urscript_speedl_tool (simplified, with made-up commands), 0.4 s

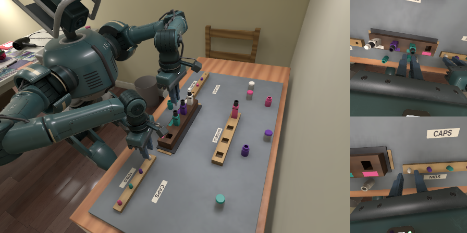R -152 536 424, 0 100 0, -28 0 -96, 28. L -48 436 572, 0 100 1, -51 1 -86, 10. Base. Camera 604, -7 67 74, 99 11 0

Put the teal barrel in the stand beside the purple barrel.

right: speedl(in_tool([-0.002, 0.003, 0.005, 0.00, 0.00, -0.01]), a=5)
right: rq_move(190)
left: speedl(in_tool([0.003, 0.020, 0.031, 0.01, -0.01, 0.02]), a=5)
left: rq_move(255)
set_base([0.000, 0.000, 0.000])
